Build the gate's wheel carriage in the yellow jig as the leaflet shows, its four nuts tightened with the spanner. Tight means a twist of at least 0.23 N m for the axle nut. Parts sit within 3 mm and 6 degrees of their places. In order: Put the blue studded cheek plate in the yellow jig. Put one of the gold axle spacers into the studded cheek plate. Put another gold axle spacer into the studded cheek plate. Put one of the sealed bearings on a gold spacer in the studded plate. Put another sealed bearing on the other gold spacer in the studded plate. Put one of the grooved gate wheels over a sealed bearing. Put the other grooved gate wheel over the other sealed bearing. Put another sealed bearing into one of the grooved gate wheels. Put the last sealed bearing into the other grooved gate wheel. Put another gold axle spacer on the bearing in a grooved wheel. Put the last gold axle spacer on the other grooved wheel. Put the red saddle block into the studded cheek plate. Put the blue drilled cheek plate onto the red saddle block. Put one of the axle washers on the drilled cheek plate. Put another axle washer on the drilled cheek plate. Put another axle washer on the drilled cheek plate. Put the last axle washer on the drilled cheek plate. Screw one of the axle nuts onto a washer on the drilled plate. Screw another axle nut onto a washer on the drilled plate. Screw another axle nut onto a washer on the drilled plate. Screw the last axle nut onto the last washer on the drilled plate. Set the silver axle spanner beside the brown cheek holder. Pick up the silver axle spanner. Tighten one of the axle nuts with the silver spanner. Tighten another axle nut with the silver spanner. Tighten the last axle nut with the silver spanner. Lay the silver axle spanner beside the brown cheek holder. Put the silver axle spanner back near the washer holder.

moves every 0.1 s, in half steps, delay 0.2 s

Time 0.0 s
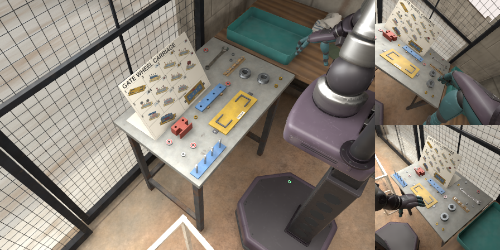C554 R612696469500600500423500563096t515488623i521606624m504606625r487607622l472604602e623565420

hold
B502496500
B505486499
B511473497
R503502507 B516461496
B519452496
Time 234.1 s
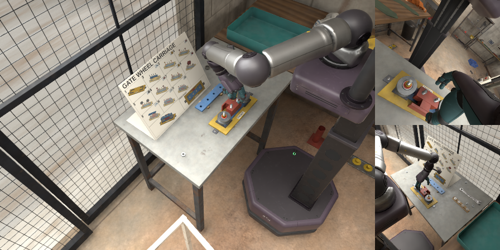C554 R537743464500600500575500433068t515503624i523591626m506580623r490541565l478539559e540650407

Rm500493478
Rm501499491l501500500
Rt500499500m500500496
hold
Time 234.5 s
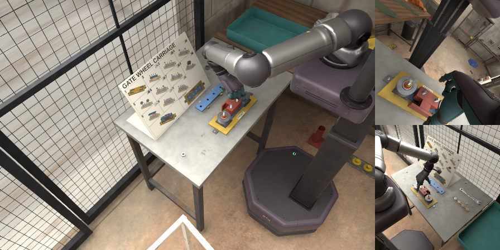C554 R537743464500600500575500433071t515489623i516605624m506544580r490540566l478539560e540650407

hold
hold
hold
hold
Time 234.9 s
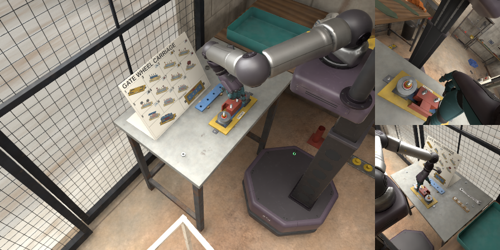C554 R537743464500600500575500433072t515488623i516605624m506544574r490540566l479539559e540650407

Re497486506
hold
R502498500500498500500t500504501i499493501e488458520
R500484502500488500500t500512502i499482498
R495468505500476500500t500511501i500483496
R490474510500454500500t500512499i500485487
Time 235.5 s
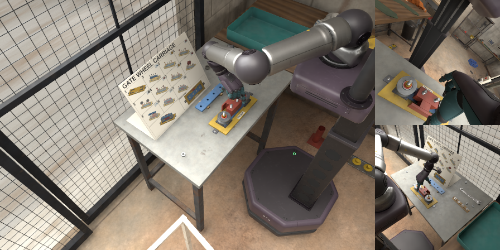C554 R537743464500600500575500434070t515489623i515603624m506544574r490540566l479539559e539647408

R485492514500434500500t500510494i500495493
R481510517500420500500t500511487i500496492
R481516519500416500500t501512489i500499500e522532453
R481516519500414500500t501514499i502488495m500499498r500501499l500500499
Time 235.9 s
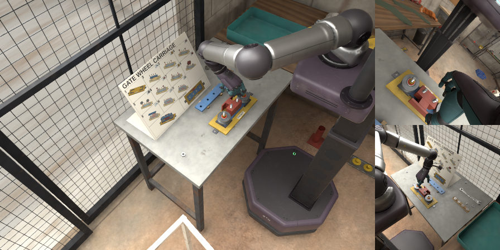C554 R535739465500600500588500453044t515505623i515582615m506544574r490540566l479539559e540642407

R481516519502414500500t500499500i501498496m500499500r500500501l500500501
R481514519502414500500t499500496i500501499m500500501r500500501l500500501
R481516519502416500500t500507495i500496501m500500499r500500499l500500499e531522450
R481516519500416500500t500500497i500501499m500500501r499500500l500500499e533522451
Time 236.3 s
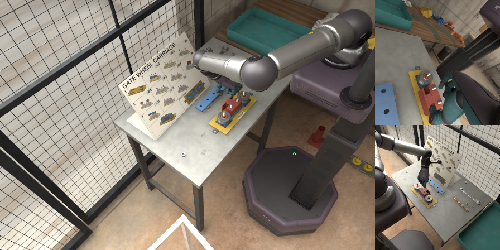C554 R532742469500600500600500502026t516518616i516574610m506543573r490540565l479539559e543647399

R481516519500416500500t500505501i501492495m500500499r500500498l500500498e535522451
R479514517500414500500t500493500i500505498m500500501r500500501l500500501e534516453
R481514517502414500500t500496497i499505500e534512457
R481516517502414500500e531508463
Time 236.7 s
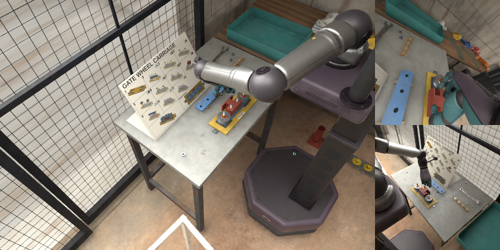C554 R528745472500600500586500550026t516518611i516574609m506543574r490540565l479539559e548651391

R481516519502414500500e523498472
R481516519500416500500e513486482
R481516519500416502500e501474496
R481514519500416502500e480450521
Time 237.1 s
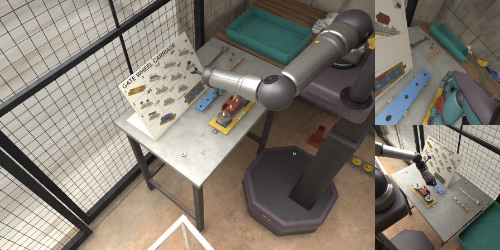C554 R524748475500600500550500587032t516515609i516579609m506543574r490540566l479539560e553652385

R482516521500414502500
R482516521500416500500
R484516522502418500500
R480512521502418502500e428376721
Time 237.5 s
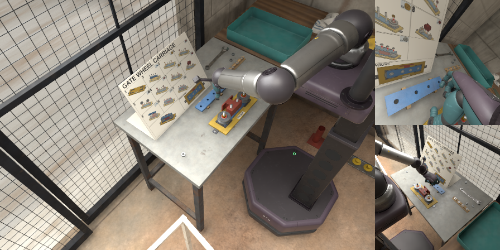C554 R520751478500600499501501600032t516514608i516579609m506543574r490540566l479539560e550644388

R475510518501416504500e449410725
R471508513499416504500
R474510510499422504500
R485508507497444504500
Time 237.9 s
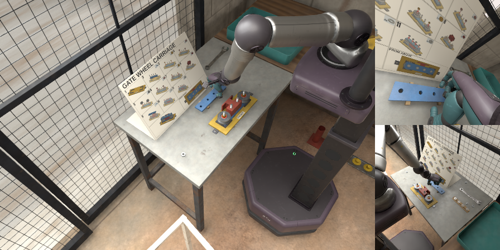C554 R518754482502600500460500591032t516514608i516579609m506543574r490540566l479539560e537623421

R495504505497470504500
R500500502498488502500
hold
hold
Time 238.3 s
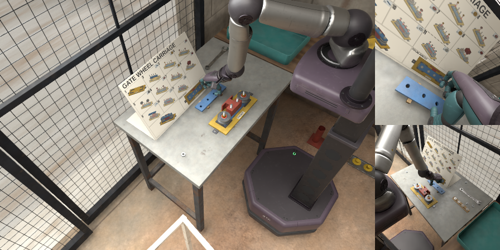C554 R513756484500600500425500566032t516514608i516579609m506543574r490540566l479539560e536620443

hold
hold
R504524503
R504546503502500500500
R504556503
